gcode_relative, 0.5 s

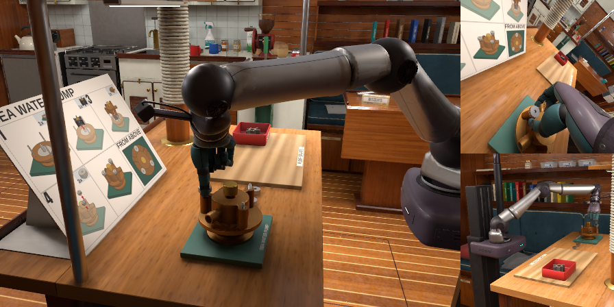R 566 338 112, 0 0 -100, 26 -96 0, 16, tips 14 25 124, 15 68 125, 7 44 66, -10 42 58, -22 41 52. Base. Camera 342 964 432, 25 -90 -36, -96 -27 1

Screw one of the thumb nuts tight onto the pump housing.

G91 G1 X0.7 Y-1.0 Z1.8 A0.2 B0.0 C41.1 S18.0
M100 (index) 0.0 1.7 -0.1
M100 (middle) -0.5 0.0 3.0
M100 (ring) 0.1 -1.0 5.1
M100 (little) -0.2 -0.2 2.5
